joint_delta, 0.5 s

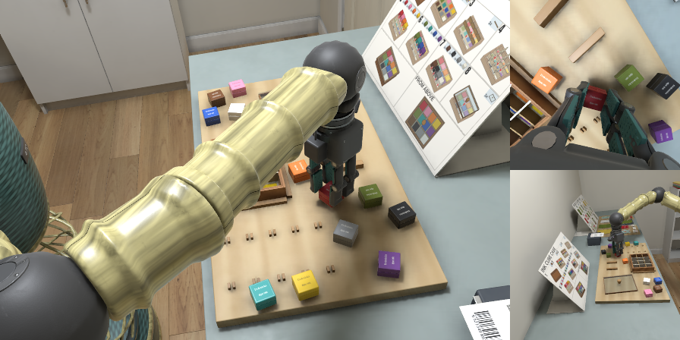R joints 126 54 56 101 109 83 17, 740 -347 68, 0 0 -100, 39 -92 0, 32. Torso joints 444. Camera 499 -866 691, 15 69 -71, 95 -30 -10

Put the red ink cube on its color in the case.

R534471521521538528616468 T499
